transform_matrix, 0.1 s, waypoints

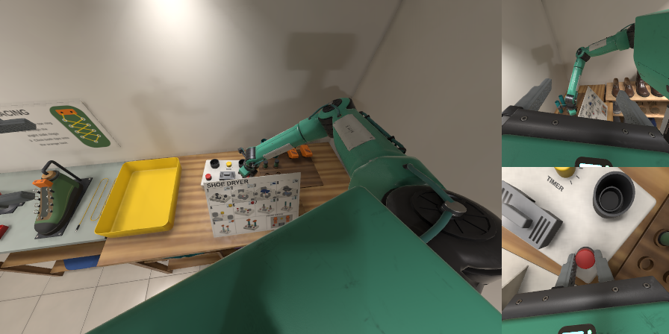R 611 -257 82, 22 7 -97, 32 -95 0, 30. L 431 204 662, -10 -99 -11, -92 13 -37, 110. Base. Head -27 52. Camera 124 -34 857, 54 -28 -79, -46 -89 0
right matrix: 0.923 0.316 0.220 0.611 0.307 -0.949 0.074 -0.257 0.232 0.000 -0.973 0.082; gripper: 0.030
left matrix: -0.378 -0.920 -0.100 0.431 -0.061 0.132 -0.989 0.204 0.924 -0.368 -0.106 0.662; gripper: 0.110
base: 0.000 0.000 0.000
head: -0.473 0.908

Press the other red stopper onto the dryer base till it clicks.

right matrix: 0.923 0.309 0.230 0.612 0.302 -0.951 0.065 -0.258 0.239 0.010 -0.971 0.085; gripper: 0.045
left matrix: -0.379 -0.920 -0.099 0.430 -0.061 0.132 -0.989 0.204 0.923 -0.369 -0.106 0.662
head: -0.470 0.903
